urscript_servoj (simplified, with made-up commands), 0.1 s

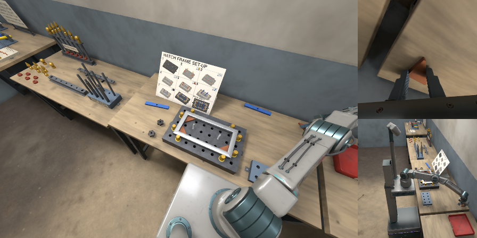R joints 26 79 -25 34 46 68 -86, 723 -340 17, 25 21 -95, -63 78 0, 29. Torso joints 546. Base. Head 26 56. Camera -13 182 725, 50 25 -83, 44 -90 0
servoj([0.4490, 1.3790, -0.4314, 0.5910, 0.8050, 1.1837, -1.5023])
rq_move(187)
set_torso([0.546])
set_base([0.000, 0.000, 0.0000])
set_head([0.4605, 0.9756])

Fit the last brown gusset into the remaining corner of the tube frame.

servoj([0.4245, 1.3160, -0.4259, 0.7070, 0.8076, 1.1464, -1.5388])
rq_move(210)
set_base([0.000, 0.000, 0.0001])
